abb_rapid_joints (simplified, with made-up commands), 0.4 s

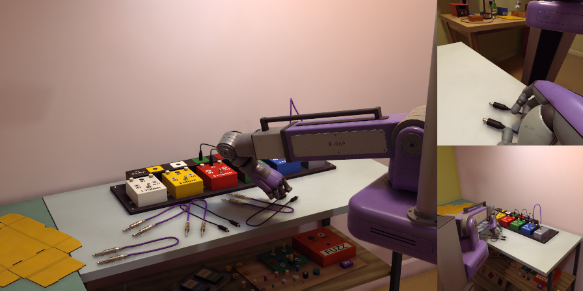R joints -9 77 79 -23 -113 -164, 502 -38 34, 11 -52 -85, -99 -6 -10, 10, tips 18 28 104, 18 68 105, 6 37 87, -9 31 79, -18 32 70. Torso joints 649. Base. Camera -447 1348 797, 61 -71 -34, -76 -64 -2
MoveAbsJ [-8.9,77.4,79.2,-23.5,-113.3,-164.3], v10, fine, tool0;
g_MoveTo 9.6;
Set_thumb [17.5,27.8,104.1];
Set_index [17.5,68.1,105.4];
Set_middle [6.0,36.7,87.1];
Set_ring [-8.7,31.5,78.6];
Set_little [-18.2,32.3,70.3];
Set_torso [649.5];
Set_base [0.0,0.0,0.0];

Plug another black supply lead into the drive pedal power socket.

MoveAbsJ [-6.8,74.8,96.6,-24.6,-113.4,-166.2], v200, fine, tool0;
g_MoveTo 9.9;
Set_thumb [17.7,26.9,103.8];
Set_index [17.4,68.1,105.4];
Set_middle [5.9,36.7,87.2];
Set_ring [-8.7,31.4,77.7];
Set_little [-17.4,31.8,69.7];
Set_base [0.0,0.1,0.0];
